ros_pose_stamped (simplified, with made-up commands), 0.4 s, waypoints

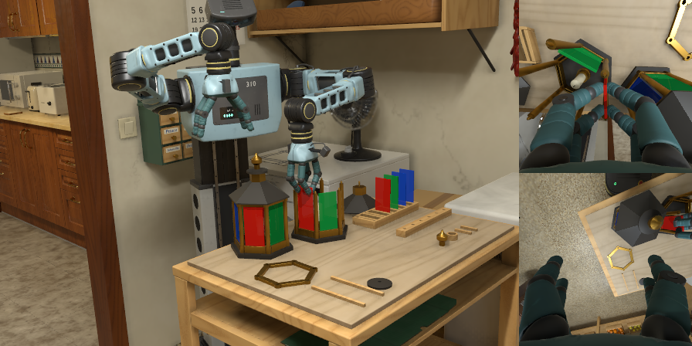R 524 -220 373, 0 0 -100, 0 100 0, 112, tips 19 -66 131, 19 66 131, -19 66 131, -19 -66 131. L 468 33 165, 1 2 -100, 37 -93 -1, 0, tips 19 7 131, 19 -8 131, -19 -7 131, -19 8 130. Base. Camera 1912 -742 616, -89 39 -24, 42 91 -6
right_pose: {position: {x: 0.5242, y: -0.2197, z: 0.3735}, orientation: {x: 0.000, y: -1.000, z: 0.000, w: 0.001}}
right_gripper: {position: 0.1117}
right_thumb: {thumb_x: 0.0186, thumb_y: -0.0659, thumb_z: 0.1312}
right_index: {index_x: 0.0186, index_y: 0.0657, index_z: 0.1312}
right_middle: {middle_x: -0.0186, middle_y: 0.0657, middle_z: 0.1312}
right_ring: {ring_x: -0.0186, ring_y: -0.0657, ring_z: 0.1312}
left_pose: {position: {x: 0.4684, y: 0.0329, z: 0.1648}, orientation: {x: -0.982, y: -0.189, z: -0.005, w: 0.008}}
left_gripper: {position: 0.0000}
left_thumb: {thumb_x: 0.0187, thumb_y: 0.0066, thumb_z: 0.1309}
left_index: {index_x: 0.0186, index_y: -0.0078, index_z: 0.1306}
left_middle: {middle_x: -0.0186, middle_y: -0.0068, middle_z: 0.1310}
left_ring: {ring_x: -0.0186, ring_y: 0.0078, ring_z: 0.1301}
base: {forward: 0.0000, left: 0.0000, turn_left: 0.000}

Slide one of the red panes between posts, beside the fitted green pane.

right_pose: {position: {x: 0.5242, y: -0.2198, z: 0.3735}, orientation: {x: 0.000, y: -1.000, z: 0.000, w: 0.002}}
left_pose: {position: {x: 0.4681, y: 0.0328, z: 0.1519}, orientation: {x: -0.982, y: -0.189, z: -0.005, w: 0.008}}
left_thumb: {thumb_x: 0.0187, thumb_y: -0.0060, thumb_z: 0.1250}
left_index: {index_x: 0.0186, index_y: 0.0111, index_z: 0.1206}
left_middle: {middle_x: -0.0186, middle_y: 0.0126, middle_z: 0.1204}
left_ring: {ring_x: -0.0186, ring_y: -0.0085, ring_z: 0.1212}
base: {forward: -0.0001, left: 0.0000, turn_left: 0.000}
